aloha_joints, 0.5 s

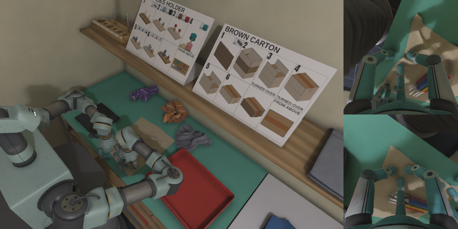R joints 72 19 -86 116 -145 118 147, 382 -30 13, 0 0 -100, 1 100 0, 21, tips 0 -19 145, 16 9 145, -16 9 145. L joints 68 31 -82 130 -151 124 113, 349 103 15, 1 0 -100, 51 86 1, 31, tips 0 24 147, 20 -12 147, -20 -12 147. Torso joints 294. Base. Camera 47 -579 1043, 53 46 -71, 70 -71 6
[1.181, 0.540, -1.431, 2.271, -2.632, 2.158, 1.966, 0.22, 0.000, 0.024, 0.147, 0.020, -0.012, 0.147, -0.020, -0.012, 0.147, 1.261, 0.336, -1.500, 2.032, -2.538, 2.054, 2.561, 0.15, 0.000, -0.019, 0.145, 0.016, 0.009, 0.145, -0.016, 0.009, 0.145, 0.294, 0.000, 0.000, 0.000]

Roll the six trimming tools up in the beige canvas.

[1.180, 0.541, -1.432, 2.269, -2.634, 2.156, 1.965, 0.03, 0.000, 0.012, 0.143, 0.007, -0.004, 0.141, -0.008, -0.004, 0.141, 1.258, 0.338, -1.502, 2.029, -2.539, 2.051, 2.560, 0.05, 0.000, -0.014, 0.144, 0.008, 0.005, 0.142, -0.008, 0.005, 0.142, 0.293, 0.000, 0.000, 0.000]
